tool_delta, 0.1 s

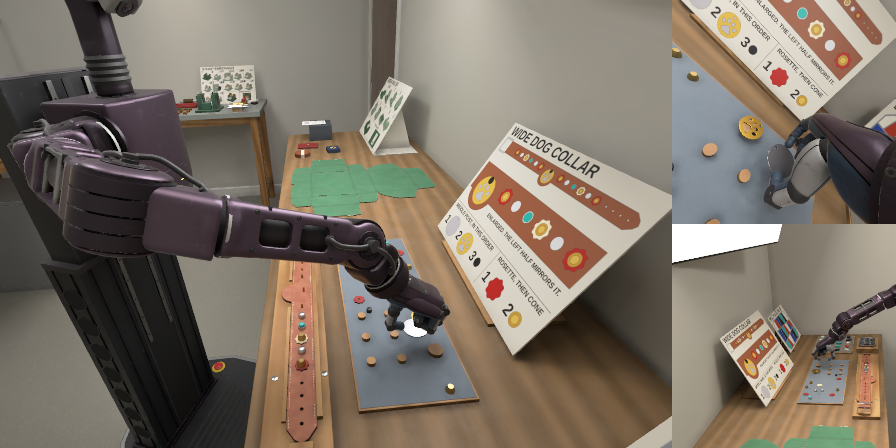R 112 416 408, 0 100 0, 100 0 8, 22, tips 14 15 91, 14 62 92, 5 37 54, -8 33 49, -18 34 44. Camera 1339, -2 48 88, 100 4 0

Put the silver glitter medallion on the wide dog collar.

R522470499501500518485t500509497i501490497m500500499r500501499l500500500
